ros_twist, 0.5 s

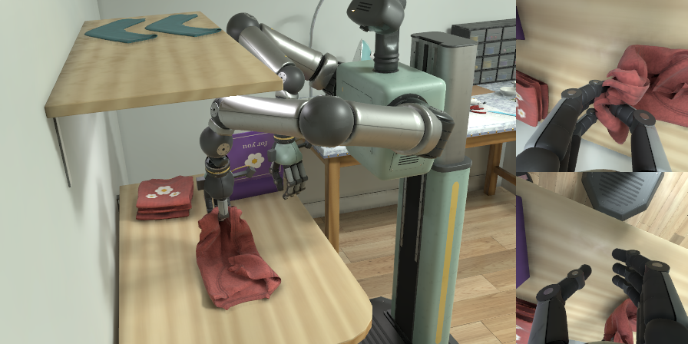R 333 -26 98, 0 -1 -100, -41 91 -1, 30, tips 0 -25 145, 23 23 147, 0 23 146, -23 22 147. L 540 65 104, -1 -27 -96, -5 96 -27, 0, tips 0 9 144, 23 9 142, 0 -9 148, -23 5 143. Base. Camera 708 1235 750, -21 -89 -41, -97 25 -5

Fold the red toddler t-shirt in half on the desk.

right_twist: {linear: {x: 0.000, y: -0.001, z: 0.000}, angular: {x: 0.00, y: 0.00, z: 0.00}}
right_gripper: {position: 0.031}
right_thumb: {thumb_x: 0.000, thumb_y: 0.000, thumb_z: 0.000}
right_index: {index_x: 0.000, index_y: 0.000, index_z: 0.000}
right_middle: {middle_x: 0.000, middle_y: 0.000, middle_z: 0.000}
right_ring: {ring_x: 0.000, ring_y: 0.000, ring_z: 0.000}
left_twist: {linear: {x: -0.001, y: 0.020, z: 0.000}, angular: {x: -0.08, y: 0.01, z: 0.00}}
left_gripper: {position: 0.000}
left_thumb: {thumb_x: 0.000, thumb_y: 0.000, thumb_z: 0.000}
left_index: {index_x: 0.000, index_y: 0.000, index_z: 0.000}
left_middle: {middle_x: 0.000, middle_y: 0.000, middle_z: 0.000}
left_ring: {ring_x: 0.000, ring_y: 0.000, ring_z: 0.000}
cmd_vel: {linear: {x: 0.000, y: 0.000}, angular: {z: 0.000}}
